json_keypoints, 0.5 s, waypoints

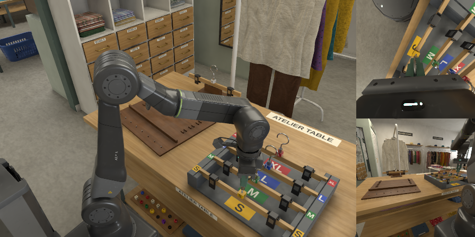R 375 -322 152, 0 0 -100, 86 50 0, 3. Base. Camera -177 -564 834, 59 54 -59, 65 -76 -5
{"arm": {"points": [375.2, -321.8, 271.6, 365.3, -327.6, 151.5, 385.6, -315.8, 151.6]}, "base": [0.0, 0.0, 0.000]}

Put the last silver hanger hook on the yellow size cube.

{"arm": {"points": [376.5, -320.9, 253.6, 368.4, -325.5, 133.5, 385.6, -315.3, 133.6]}, "base": [0.1, 0.3, 0.000]}
